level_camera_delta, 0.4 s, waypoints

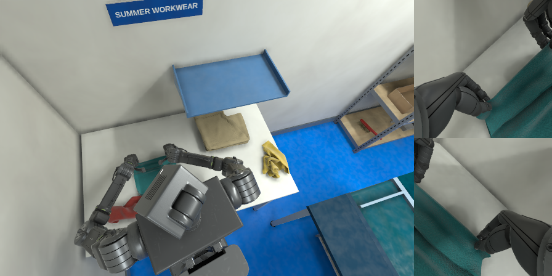R -168 1180 507, -7 100 -2, -40 -1 91, 1, tips 12 29 106, 16 42 105, 2 42 106, -11 38 102, -24 40 92. L -336 1174 445, 5 100 8, 21 7 -98, 0, tips 13 -30 105, 17 -43 106, 3 -41 107, -10 -38 102, -23 -40 92. Base. Camera 1214, 5 88 47, 100 -6 0

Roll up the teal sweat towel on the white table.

R508485474523500510499t502520493i501489495m502494497r500500500l500500500 L507490476521500504500t501481493i500512495m501507496r500500500l500500500 B499500500
